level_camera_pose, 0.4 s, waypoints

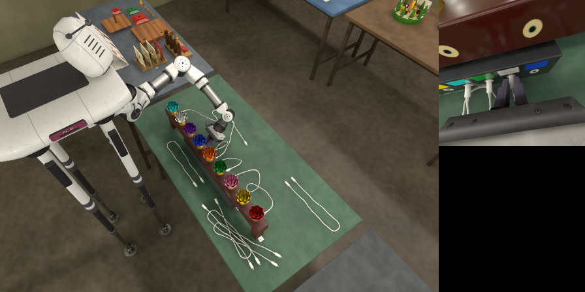R -108 1406 978, -59 71 -39, -55 0 83, 10. Base. Camera 2248, -2 82 57, 100 2 0
R473851495441571461445500583010 B500500500

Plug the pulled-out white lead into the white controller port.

R473851495441571461445500583026
